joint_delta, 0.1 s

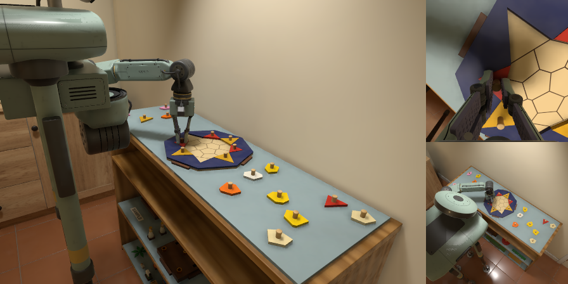R joints -90 101 69 136 -112 -96 -108, 515 102 43, 0 0 -100, 86 -52 0, 13. Torso joints 600. Base. Camera 71 -745 457, 52 75 -41, 84 -55 5

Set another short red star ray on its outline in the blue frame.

R500500500500500500500509 B500500500
